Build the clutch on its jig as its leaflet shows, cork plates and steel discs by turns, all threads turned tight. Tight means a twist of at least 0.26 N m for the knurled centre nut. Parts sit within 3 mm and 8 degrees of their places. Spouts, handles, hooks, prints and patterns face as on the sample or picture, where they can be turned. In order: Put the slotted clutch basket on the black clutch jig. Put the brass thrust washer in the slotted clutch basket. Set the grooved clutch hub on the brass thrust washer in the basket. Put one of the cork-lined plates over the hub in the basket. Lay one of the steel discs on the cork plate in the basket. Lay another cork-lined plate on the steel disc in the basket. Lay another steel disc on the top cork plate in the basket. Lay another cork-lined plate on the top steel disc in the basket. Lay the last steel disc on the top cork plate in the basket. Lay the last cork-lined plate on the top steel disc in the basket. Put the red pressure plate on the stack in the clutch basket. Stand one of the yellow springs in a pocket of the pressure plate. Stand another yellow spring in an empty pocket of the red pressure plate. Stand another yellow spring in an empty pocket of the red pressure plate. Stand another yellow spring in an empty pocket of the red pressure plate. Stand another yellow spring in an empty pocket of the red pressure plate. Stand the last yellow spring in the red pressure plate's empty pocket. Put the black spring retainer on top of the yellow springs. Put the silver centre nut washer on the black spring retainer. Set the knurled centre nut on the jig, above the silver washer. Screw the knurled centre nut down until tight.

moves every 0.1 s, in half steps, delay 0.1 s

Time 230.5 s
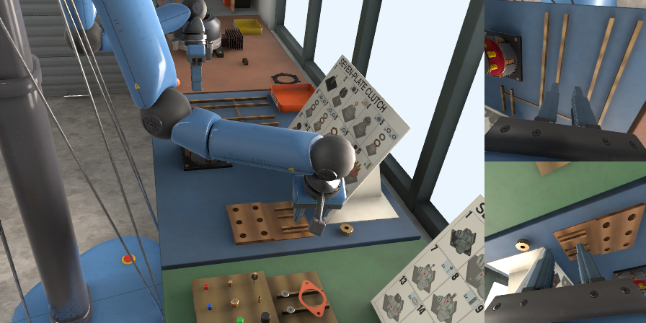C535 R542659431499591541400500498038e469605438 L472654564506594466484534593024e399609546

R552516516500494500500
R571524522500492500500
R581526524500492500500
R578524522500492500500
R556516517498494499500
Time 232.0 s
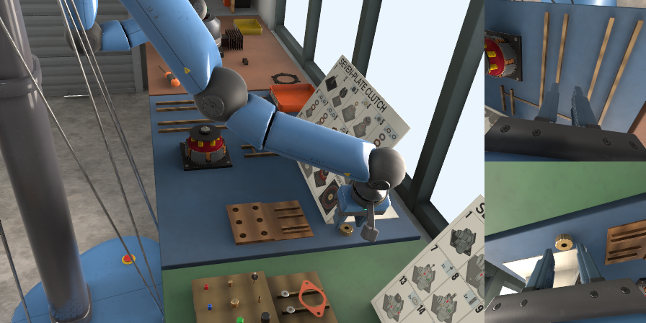C535 R565670438496591540401500489038e494593435 L472654564506594466484534593024e399609546

R500516500
R500508500500500500500
hold
hold
R500500500500500500462
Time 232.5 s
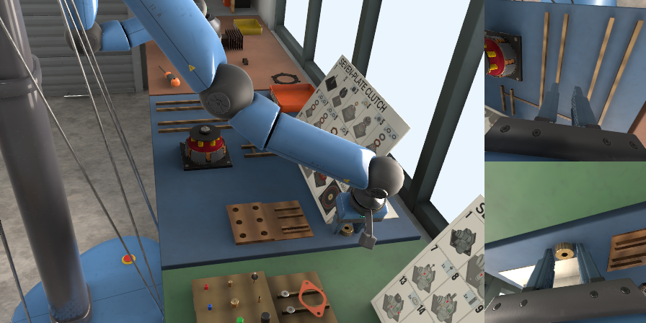C535 R565674438495591540401500489038e497591434 L472654564506594466484534593024e399609546

hold
hold
hold
hold
hold
R500492500
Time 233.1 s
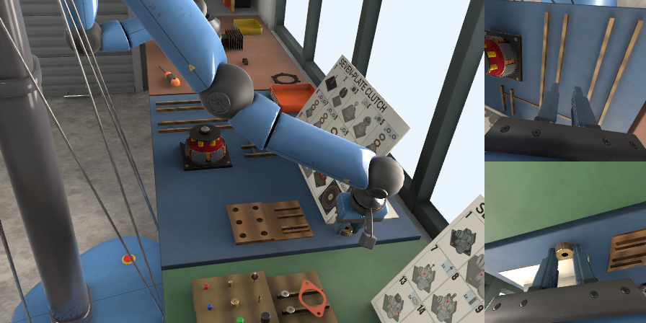C535 R565674438495591540401500489027e497591434 L472654564506594466484534593024e399609546

R500482500
R500462500
R497436501
R497416501
R497406503
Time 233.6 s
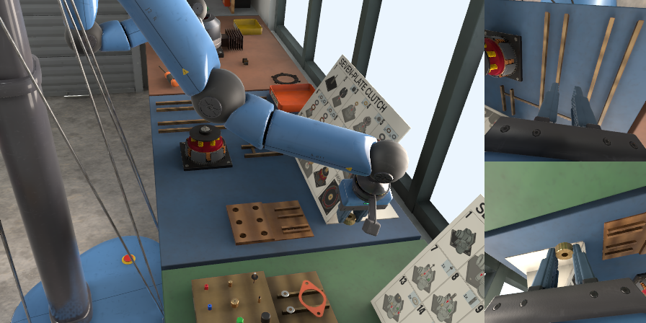C535 R565661438495592540401500489027e492594435 L472654564505594466484534593024e399609546

R489410511
R475428522
R458452537
R440476553
R428494563
